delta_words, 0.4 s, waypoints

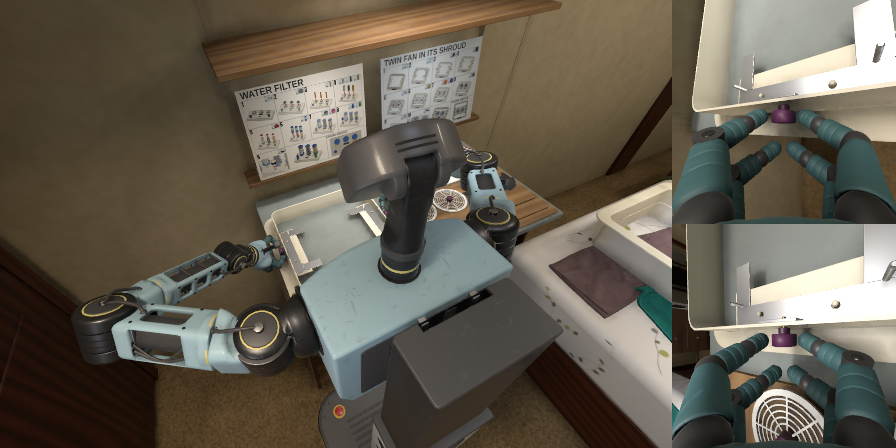R 149 783 802, -16 79 -59, -34 52 79, 28, tips 19 -23 131, 19 22 131, -19 11 127, -19 -10 128. L -240 784 637, 30 72 62, 35 52 -78, 28, tips 18 21 130, 19 -24 131, -19 -10 127, -19 10 127. Base. Camera 828, -4 72 70, 100 6 0

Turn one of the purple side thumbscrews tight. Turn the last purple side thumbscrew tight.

R left 2 up 3 near 1 tipaway 41 tipleft 17 open 1t500499500i500501500m500510503r500488503 L right 7 up 1 near 5 tipnear 41 tipright 18 open 1t500502501i500501500m500488504r500512504 B500500500
